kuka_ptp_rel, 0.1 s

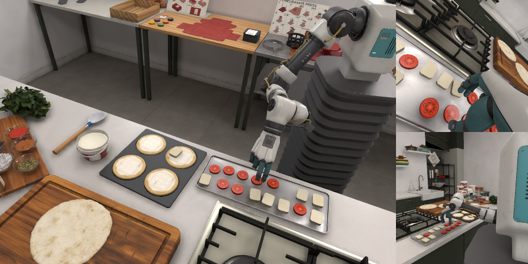R joints 7 34 104 18 -75 27, 475 -428 66, 0 0 -100, 94 -34 0, 54, tips 15 12 125, 24 81 126, 6 81 126, -10 41 66, -21 39 60. Torso joints 449. Base. Camera 1131 -634 758, -77 -3 -64, -10 99 6

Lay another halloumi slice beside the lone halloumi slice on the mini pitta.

PTP_REL {A1 1.75, A2 -4.88, A3 -0.03, A4 -3.78, A5 -1.70, A6 -2.35}
GRIP(54.1)
